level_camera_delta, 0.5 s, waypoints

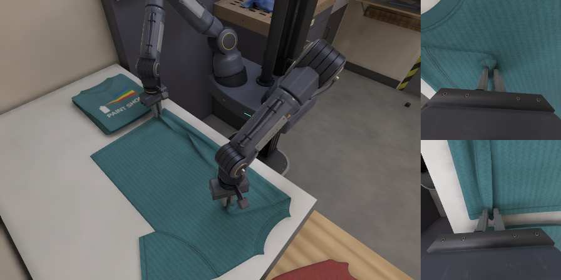R -229 727 799, 0 100 -1, -68 -1 -73, 12. L 57 726 375, 0 100 0, -97 0 -26, 11. Base. Camera 756, 0 75 66, 100 0 0

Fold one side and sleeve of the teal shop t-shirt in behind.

R495500494500500500517 L493501498500500500517 B500500500
